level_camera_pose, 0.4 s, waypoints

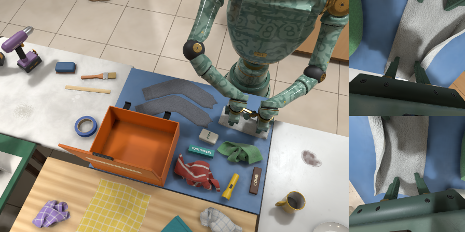R 259 1347 708, 2 100 8, -19 8 -98, 40. L 384 1348 665, 1 100 6, 18 -6 98, 40. Base. Camera 1368, -2 88 48, 100 2 0
R565837427502600508481508402040 L596837416501600506518494598040 B500500500

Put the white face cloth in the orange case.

R565837429501600506481506402056 L596837419501600506518494598056 B501500500
